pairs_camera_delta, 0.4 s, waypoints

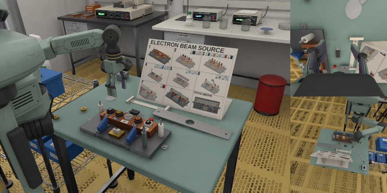R -121 -33 1089, 5 88 48, 55 -42 72, 72. Base. Camera 595, -5 -87 -49

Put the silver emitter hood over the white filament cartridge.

position x=-7 y=-71 z=+129 rotation rx=+0.6 ry=+0.1 rz=+0.0 | base forward=+0 left=+0 turn_left=+0.0
